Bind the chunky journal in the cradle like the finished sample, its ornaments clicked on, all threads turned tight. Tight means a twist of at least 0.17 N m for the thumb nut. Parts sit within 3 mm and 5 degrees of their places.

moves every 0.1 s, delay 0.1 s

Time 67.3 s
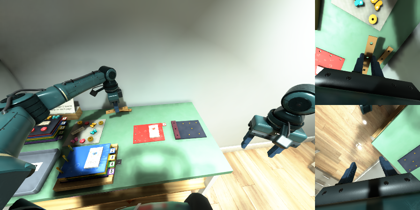C538 R585597309500600500410500543068e628536248 L442609379500600501460499591021e404556314

L487483455500473500500e465488472
L487488453499472500500
L487492452499472500500
L486495451499472500500
L486497451499472500500
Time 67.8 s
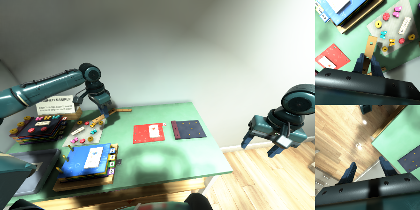C538 R585597309500600500410500543068e628536248 L436600355500600501420499560021e386551299

L486498451499472500500
L487499451500472500500
L487500452500472500500
L487501455499475499500
L489500462499479499500
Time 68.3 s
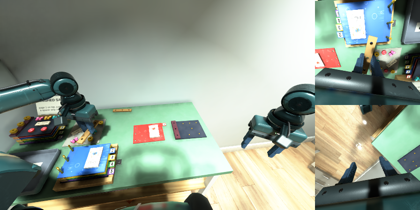C538 R585597309500600500410500543068e628536248 L428599329499600501401499513021e373544278

L492500472499484500500
L495500481500489500500
L497500491500494500500
hold
hold
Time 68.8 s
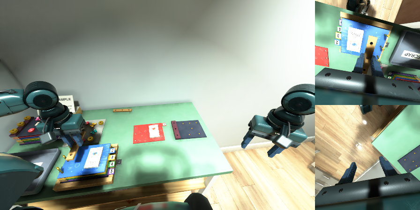C538 R585597309500600500410500543068e628536248 L425599316500600501401500487021e370538265

hold
L493501495
L486502490
L480504486500501500500
L478505484
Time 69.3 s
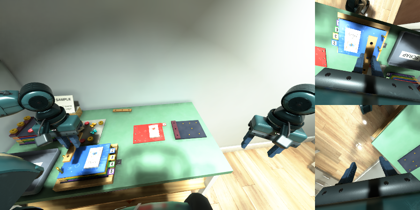C538 R585597309500600500410500543068e627536248 L422600314500600500401500487021e369536260

L482506487e499494475
L488507492e500498486
L494507497
L498507499
L500507500
